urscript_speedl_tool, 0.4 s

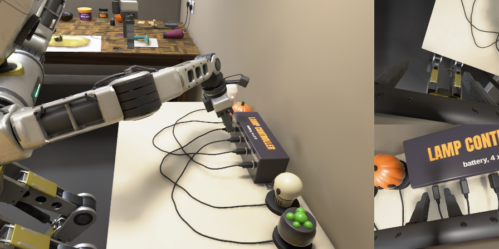R 161 462 771, 42 91 6, 15 0 -99, 31. L -164 263 921, 0 100 0, 27 0 -96, 110. Base. Camera 519, 4 52 85, 100 -7 0

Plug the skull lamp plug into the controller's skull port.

speedl(in_tool([-0.018, 0.001, -0.163, -0.01, 0.00, 0.02]), a=5) # right
rq_move(69) # right
speedl(in_tool([0.000, 0.000, 0.000, 0.00, 0.00, 0.00]), a=5) # left
rq_move(0) # left
set_base([0.000, 0.000, 0.000])
